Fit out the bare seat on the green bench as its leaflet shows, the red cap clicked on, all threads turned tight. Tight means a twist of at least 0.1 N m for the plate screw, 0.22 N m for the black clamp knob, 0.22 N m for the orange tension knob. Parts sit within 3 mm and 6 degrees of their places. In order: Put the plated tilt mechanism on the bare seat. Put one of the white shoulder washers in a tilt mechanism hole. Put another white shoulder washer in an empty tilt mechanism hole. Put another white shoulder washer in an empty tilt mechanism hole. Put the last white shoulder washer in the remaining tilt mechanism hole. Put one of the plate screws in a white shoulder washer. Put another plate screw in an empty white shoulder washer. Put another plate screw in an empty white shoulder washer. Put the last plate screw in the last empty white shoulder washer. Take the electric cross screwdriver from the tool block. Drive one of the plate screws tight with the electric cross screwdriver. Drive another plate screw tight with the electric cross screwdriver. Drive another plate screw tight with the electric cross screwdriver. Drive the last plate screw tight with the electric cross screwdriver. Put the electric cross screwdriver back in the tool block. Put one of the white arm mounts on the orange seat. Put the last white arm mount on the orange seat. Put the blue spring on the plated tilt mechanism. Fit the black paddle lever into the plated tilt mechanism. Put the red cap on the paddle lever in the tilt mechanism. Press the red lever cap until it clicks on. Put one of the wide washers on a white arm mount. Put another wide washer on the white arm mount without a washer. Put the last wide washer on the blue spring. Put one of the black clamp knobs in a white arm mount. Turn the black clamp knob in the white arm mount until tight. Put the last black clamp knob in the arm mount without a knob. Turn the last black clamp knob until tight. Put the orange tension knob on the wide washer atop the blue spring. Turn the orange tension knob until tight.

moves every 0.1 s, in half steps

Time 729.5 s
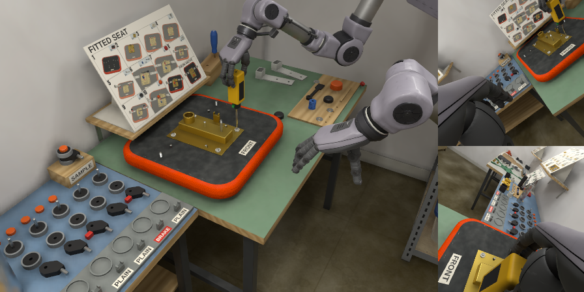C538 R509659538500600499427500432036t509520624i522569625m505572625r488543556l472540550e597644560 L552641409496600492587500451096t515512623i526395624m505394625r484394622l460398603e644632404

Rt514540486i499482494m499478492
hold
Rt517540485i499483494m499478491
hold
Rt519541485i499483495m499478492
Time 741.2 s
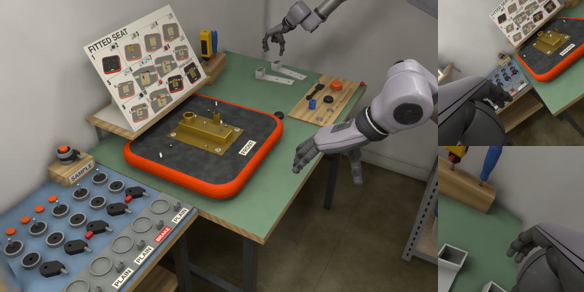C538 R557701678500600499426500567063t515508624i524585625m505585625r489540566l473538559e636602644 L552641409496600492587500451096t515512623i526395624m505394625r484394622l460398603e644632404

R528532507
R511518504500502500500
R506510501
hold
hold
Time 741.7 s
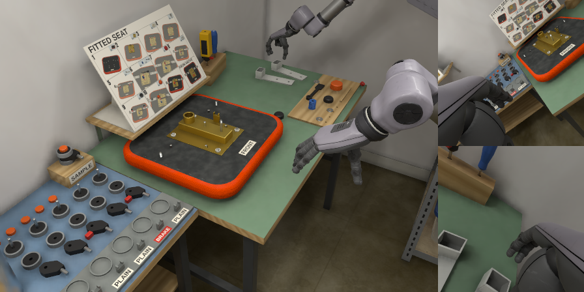C538 R560705678500600500427500568063t515508624i524585625m505585625r489540566l473538559e639606641 L552641409496600492587500451096t515512623i526395624m505394625r484394622l460398603e644632404

hold
hold
hold
hold
R500512502t500505500i500497500m500497500
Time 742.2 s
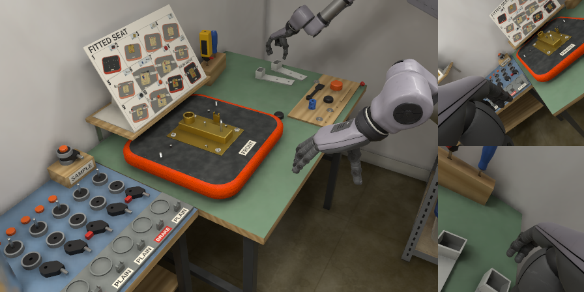C538 R560705679500600500427500568062t515508624i524585625m505585625r489540566l473538559e639606641 L552641409496600492587500451096t515512623i526395624m505394625r484394622l460398603e644632404

R500524502t500506500i500495500m500495500
R500536500t500506500i500495500m500495500
R498540502502500500500t500505500i500495500m500495500
R500538500t500504500i500495500m500495500
R500534500t500504500i500498500m500498500
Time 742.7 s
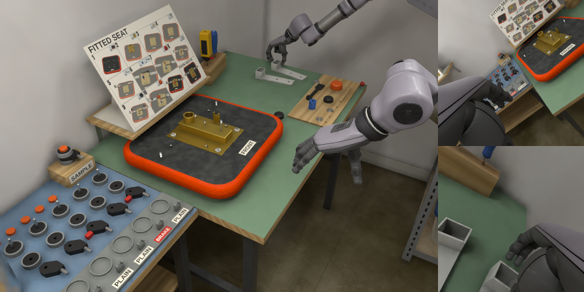C538 R560715679500600500427500568046t515516624i523577625m505577625r489540566l473538559e637617634 L552641409496600492587500451096t515512623i526395624m505394625r484394622l460398603e644632404

R500526500t501513498i500493499m500494498r500500498l500500498
R500518500t500501500i500499500m500499500r500500501l500499500
R500508500t500505500i500496500m500496500r500501500l500500499
Rt499494501i500502500m500502501r500500501l500500501
Ri500502500
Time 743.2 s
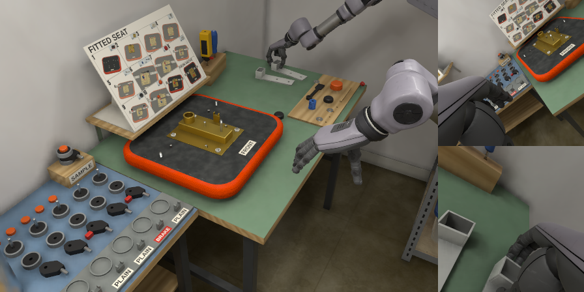C538 R560718679500600500427500568039t515520624i523574625m505575625r489540566l473538559e635622630 L552641409496600492587500451096t515512623i526395624m505394625r484394622l460398603e644632404

hold
hold
hold
hold
Rt500502500i500498500m500498500
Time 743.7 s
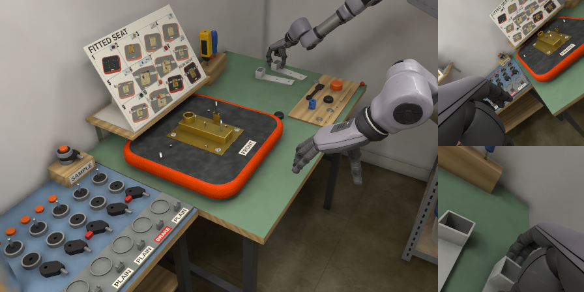C538 R560718679500600500427500568044t515518624i523576625m505576625r489540566l473538559e635621630 L552641409496600492587500451096t515512623i526395624m505394625r484394622l460398603e644632404

Rt500505500i500496500m500495500
Ri500496500
Rt500505500i500496500m500495500
Rt500504500i500496500m500495500
Rt500504500i500496500m500495500
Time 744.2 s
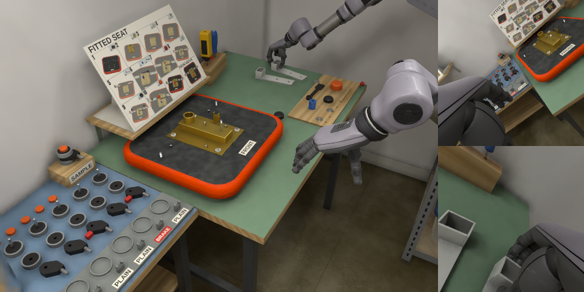C538 R560718679500600500427500568030t515524624i523570625m505569625r489540566l473538559e635621630 L552641409496600492587500451096t515512623i526395624m505394625r484394622l460398603e644632404

Rt500504500i500496500m500495500
Rt500504500i500496500m500501500
Rt500499500i500496500m500501500
Rt501509498i500497499m500495498
R500502500t502523493i499490497m500487496r500500497l500500498
Rt504536485i499483494m500482492
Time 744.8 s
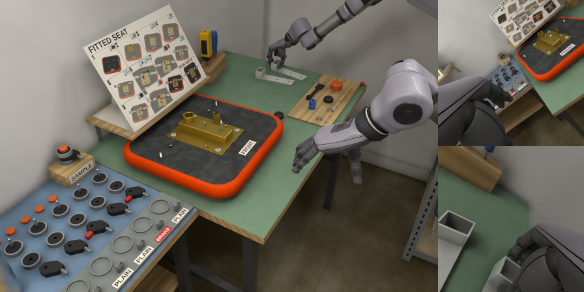C538 R560718679500600500427500568025t515526624i522567625m505567625r489540565l473538559e635622630 L552641409496600492587500451096t515512623i526395624m505394625r484394622l460398603e644632404

Rt505538483i499482494m500481492r500500497l500500497
R500500500r500500497
Rt505537484i499482494l500500498
Rr500500497l500500498
Rr500500497l500500498
